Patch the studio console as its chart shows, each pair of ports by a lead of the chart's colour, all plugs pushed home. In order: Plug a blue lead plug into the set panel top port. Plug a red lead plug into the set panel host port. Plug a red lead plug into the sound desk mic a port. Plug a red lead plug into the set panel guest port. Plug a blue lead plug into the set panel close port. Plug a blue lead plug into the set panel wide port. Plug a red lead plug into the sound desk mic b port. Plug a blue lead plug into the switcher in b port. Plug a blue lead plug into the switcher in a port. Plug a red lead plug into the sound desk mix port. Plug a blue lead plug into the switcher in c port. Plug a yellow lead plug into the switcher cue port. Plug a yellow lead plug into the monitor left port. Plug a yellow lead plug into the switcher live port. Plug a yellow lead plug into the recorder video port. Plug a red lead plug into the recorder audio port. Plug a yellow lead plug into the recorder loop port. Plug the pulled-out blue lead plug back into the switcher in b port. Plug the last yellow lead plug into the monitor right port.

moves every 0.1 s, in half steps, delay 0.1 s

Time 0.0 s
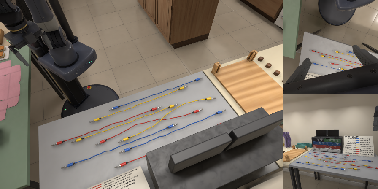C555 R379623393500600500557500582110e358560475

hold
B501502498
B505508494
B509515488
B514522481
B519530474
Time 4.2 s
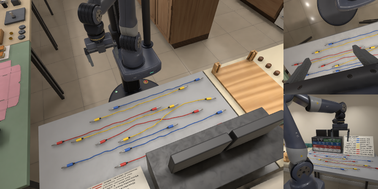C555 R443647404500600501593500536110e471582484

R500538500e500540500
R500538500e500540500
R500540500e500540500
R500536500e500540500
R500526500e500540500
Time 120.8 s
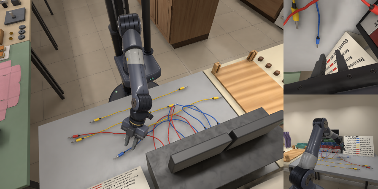C555 R467701319468582453583500444026e475613422

R455532500498538501500
R462536501498538501500
R474534502500534500500
R481532503500534500500
R489524501500526500500
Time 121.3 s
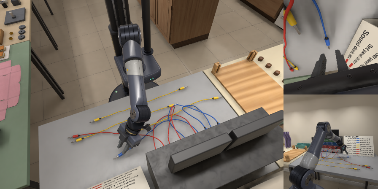C555 R458710319454582466559500419026e476620413

R495516503500518500500
hold
hold
R500498500
hold
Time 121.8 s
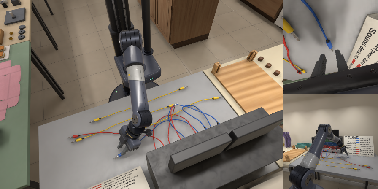C555 R458712319451582470552500415026e476623411

R498502501
R496518500
R492536497500498500500
R491540496500496500500
R494532496
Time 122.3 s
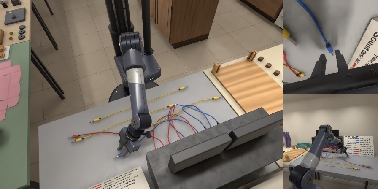C555 R457718318451582469553500415026e476624409

R495522498
R497512499
R498506501
hold
R498500501500500500473
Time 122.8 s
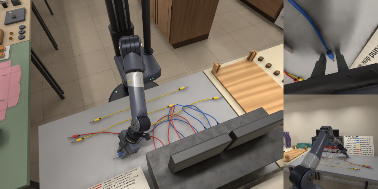C555 R456722318452582469554500416026e476627406

hold
R500500500
hold
hold
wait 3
R505472502500488500500
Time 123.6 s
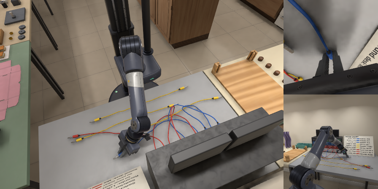C555 R456722318451582469554500416012e476627406

R516444505500478500500
R530426512500472500500
R545424518500468500500
R558428522500466500500
R571434525500464500500
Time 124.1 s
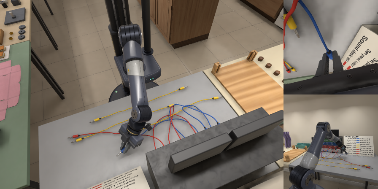C555 R464706320460582458572500431012e477615420

R581440527500464500500
R586446528501464497500
R589454529502464499500
R588460527500464500500
R592464527500464500500
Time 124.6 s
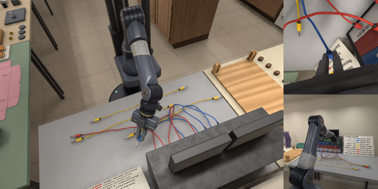C555 R487692327476582448592501460012e480606434

R595468528502464499500
R597474527501466497500
R598478526499464498500
R598482525500464500500
R598486522500464500500
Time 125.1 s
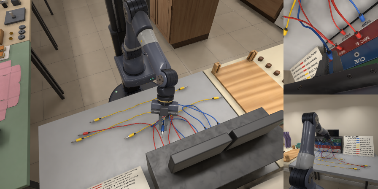C555 R514684335495582443600501493012e484604441

R597494518499464498500
R591502512501464497500
R576512504502466499500
R557520498500468500500
R536518495499476498500
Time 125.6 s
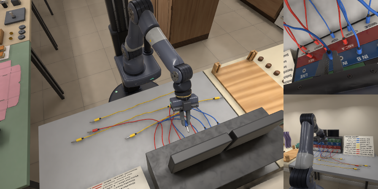C555 R538685338514582445597500526012e489606439

R517512494499488498500
R504506496500494500500
R499502498500498500500
hold
hold
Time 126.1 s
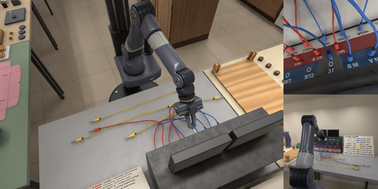C555 R542688337520582446594500535012e490607437

hold
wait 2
R498498501
R494498492
R489498483
R490500480
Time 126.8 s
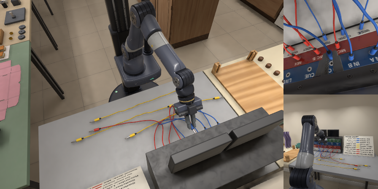C555 R541688336520582446594500534012e490607436

R494498483
R496498484
R501498484
R505498484
R506498481
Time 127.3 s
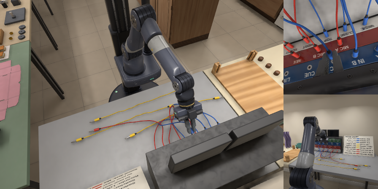C555 R540688330519582446594500534012e491610432

R507498479
R507498479
R509498478
R509498478
R510498475
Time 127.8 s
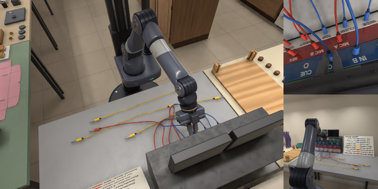C555 R542688326519583447594500534012e493613428

R508498480
R506498486
hold
hold
R503498496
R501498502497500499514
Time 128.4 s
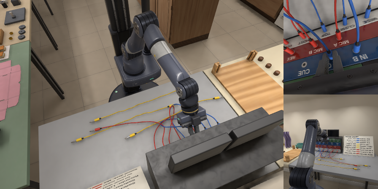C555 R543688324519583447594500534012e493614427

hold
hold
hold
R494494505
R482476518499508498500
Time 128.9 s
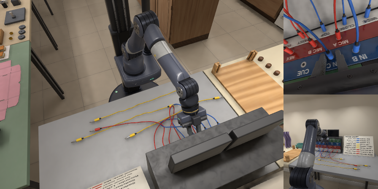C555 R543688324519582446594500534026e493613427

R466462535499516498500
R451462545500526500500
R438476549500534500500
R430490549500536500500
R428500548500536500500
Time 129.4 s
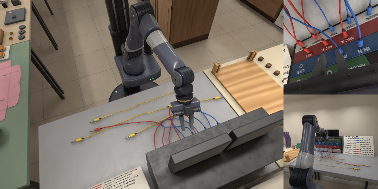C555 R531681334508582443599500513026e487605440

R425510547501538502500
R425514547501538502500
R428518543500538500500
R425522542500538500500
R427526541502538499500
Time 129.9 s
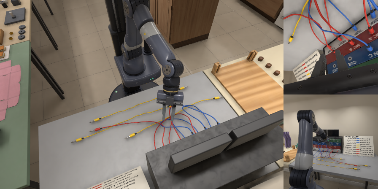C555 R511684346487582444597500478026e481601449

R426526540502538499500
R425528538501536502500
R428532539501536502500
R429534538500538500500
R429536536500538500500
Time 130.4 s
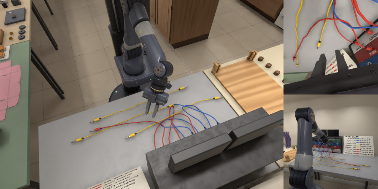C555 R491692357469582452584500445026e479600451

R428538534500538500500
R429538532500538500500
R431542528500536500500
R435546522501536502500
R447546506501536502500
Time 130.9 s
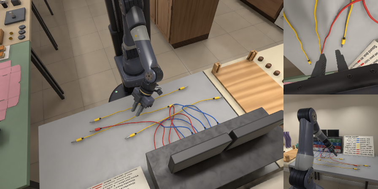C555 R471704365454582466559499419026e477601446

R461544490500532500500
R486530471500520500500
R504516455500512500500
R516504447
R519500444
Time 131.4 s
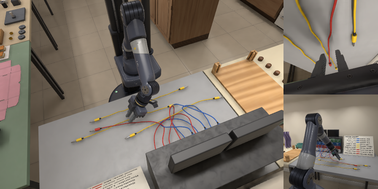C555 R466712358447582477540500409026e480607432

R520498443
R519498445
R515498459
R510500475
R503498487
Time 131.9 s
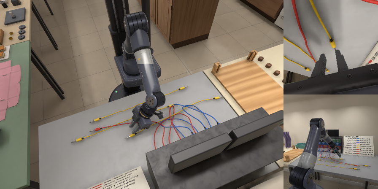C555 R471712345447582477541500409026e483613423

hold
R498498501
hold
R498502501
R495520498500498500500
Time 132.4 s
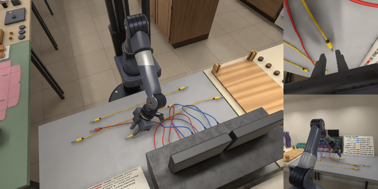C555 R471712344447582477541500409026e483613423

R491536496500496500500
R491538496500496500500
R492532497
R494524501500498500500
R496514500
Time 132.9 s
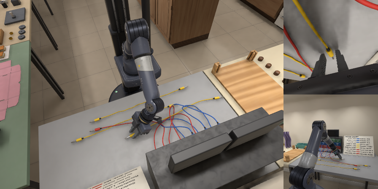C555 R469721343448582475543500410026e483616419

hold
R500500500
R500500500500500500473
hold
hold
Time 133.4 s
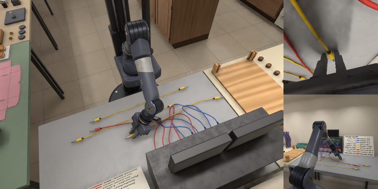C555 R469722342448582476543501410013e483617418

hold
hold
hold
R496482509
R493464517
R488462533
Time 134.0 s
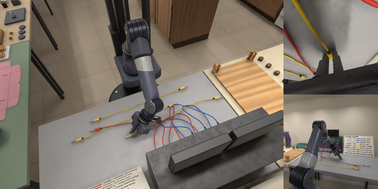C555 R469719344448582475544500410012e482615421

R482472549
R477480561
R473484572
R475484571
R478476567500496500500
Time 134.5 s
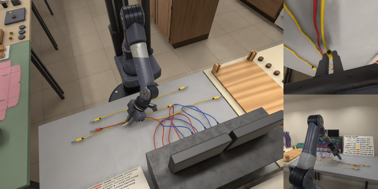C555 R463713360448582475544500410012e478606435

R489456550500486500500
R503438532500476500500
R520430512502470499500
R535432498502466499500
R550438484500462500500
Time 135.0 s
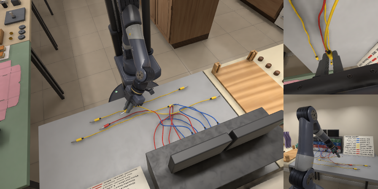C555 R465697367456582464563500422012e473598455

R559446475500460500500
R562456468500462500500
R567462464500462500500
R568470461500462500500
R569474459500462500500
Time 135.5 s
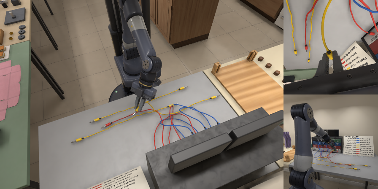C555 R483685359471582451587501450012e474597459

R570480458499462498500
R571484455499462498500
R570488453500460500500
R572492452500460500500
R570496451499462498500
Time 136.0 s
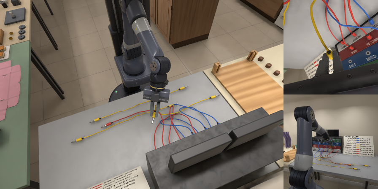C555 R503682347491582444599501485012e478599451

R567500451499462498500
R561508451499462498500
R555514454500462500500
R545518460500462500500
R533518468497464499500
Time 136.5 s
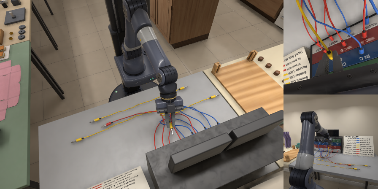C555 R519684335509582444599501517012e482603442

R520516477497472499500
R509512487500484500500
R504508494500492500500
hold
R499498503
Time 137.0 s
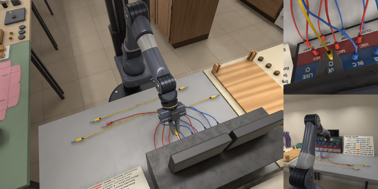C555 R523688330520582446594500535012e483606435

hold
R498498501
R494498492
R488498486
R489500483
R494500483
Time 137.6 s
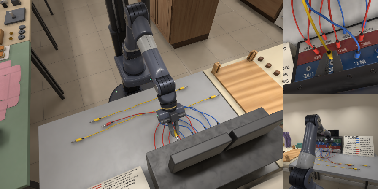C555 R521688327520582446594500535012e483607433

R498498483
R501498484
R504498482
R506498481
R508498480
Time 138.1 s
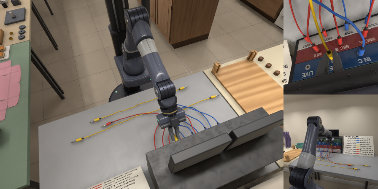C555 R522688322519582446594501534012e484610429

R509498478
R511496477
R509496478499500498500
R510498475
R508498480
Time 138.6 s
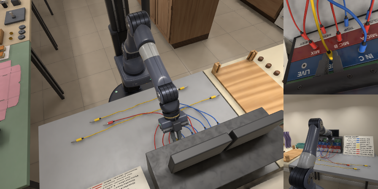C555 R524688318519583447594500534012e485613425

R506498486
hold
hold
R503498496
R501498502497500499515
R501498502497500499513
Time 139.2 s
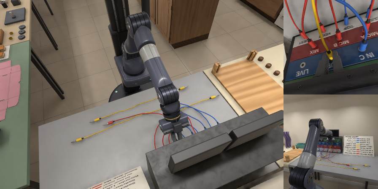C555 R524688317519583447594500534012e485613425

hold
hold
R499494507
R505476524500492500500
R514458545500484500500
